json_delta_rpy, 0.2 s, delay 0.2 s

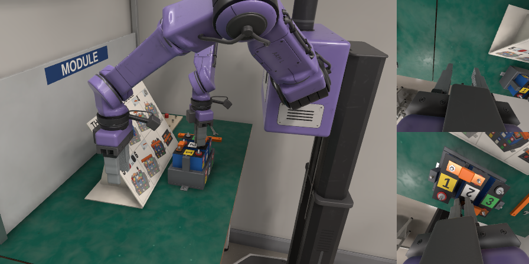R 321 -8 935, 0 0 -100, 51 -86 0, 11. L 466 337 1013, 0 0 -100, -3 -100 0, 46. Base. Camera 195 943 1435, 12 -89 -44, -99 -15 3

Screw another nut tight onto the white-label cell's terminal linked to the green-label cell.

{"right": {"position": {"x": -3.6, "y": 1.4, "z": -0.1}, "rotation": {"roll": 0.0, "pitch": 0.1, "yaw": 23.5}, "grip": 0.14}}
